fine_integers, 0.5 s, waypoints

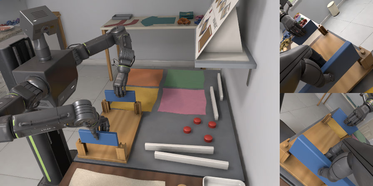R 395 -272 126, 2 -2 -100, -6 100 -2, 8, tips 13 25 104, 19 46 106, 4 46 104, -10 45 102, -23 44 92. L 393 31 127, -3 2 -100, 14 99 1, 8, tips 13 -27 105, 15 -49 105, 5 -47 105, -11 -46 101, -23 -46 91. Base. Camera 736 -875 713, -21 83 -52, 98 21 -7
39513,-27218,12621,-954,31240,-372,837,1250,2525,10450,1863,4619,10553,390,4624,10444,-1011,4514,10155,-2320,4356,9196,39252,3053,12704,-2177,-31027,-216,805,1283,-2733,10459,1530,-4875,10499,462,-4720,10500,-1091,-4606,10138,-2320,-4574,9103,0,0,0

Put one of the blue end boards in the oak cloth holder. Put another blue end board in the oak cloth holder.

39505,-27185,12117,-1095,31301,-462,0,1250,5325,9250,1595,2780,9673,337,4122,10162,-961,4118,9983,-2320,4256,9196,39250,3096,12145,-2268,-31062,-172,0,1606,-5723,9058,1630,-3276,9799,362,-3520,9800,-1091,-4606,10238,-2319,-4579,9102,1,9,0
